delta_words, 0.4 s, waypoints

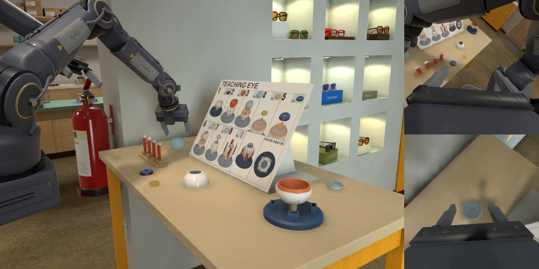R -103 249 1184, 12 84 52, 98 0 -22, 76. L -361 31 979, 64 57 -51, -41 -32 -86, 110. Base. Camera 1103, -1 22 98, 100 3 0

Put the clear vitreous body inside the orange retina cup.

R right 1 down 25 near 2 tipaway 0 L right 0 B500500500
